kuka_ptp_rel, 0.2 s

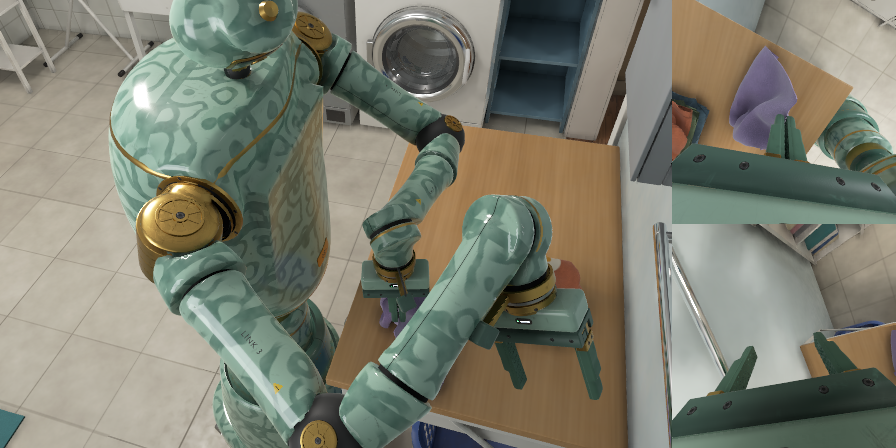R joints 78 38 -53 107 153 164 76, 538 -267 1151, 43 -31 -85, -85 18 -49, 80. L joints 65 2 -87 107 98 -122 64, 311 -72 930, 8 -5 -100, -98 -20 -7, 2. Torso joints 374. Base. Camera 416 -638 1790, -24 64 -73, 96 28 -6

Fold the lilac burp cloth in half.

R: PTP_REL {A1 -0.14, A2 -0.01, A3 0.08, A4 -0.01, A5 -0.03, A6 -0.09, A7 0.02}
L: PTP_REL {A1 2.57, A2 1.62, A3 1.20, A4 5.30, A5 2.94, A6 -2.04, A7 2.42}
L: GRIP(2.7)
